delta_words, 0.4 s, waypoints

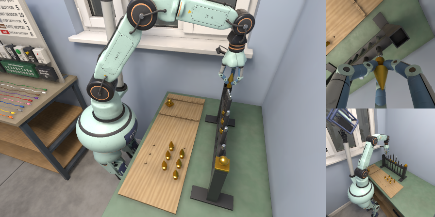R 281 459 682, 5 100 2, 100 -5 4, 12, tips 0 -14 145, 12 7 146, -12 7 146. Base. Camera 787, -3 67 74, 100 5 0

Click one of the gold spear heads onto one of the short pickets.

R right 1 down 11 away 1 tipaway 0 close 12t500509495i486492492m514493492 B500500500
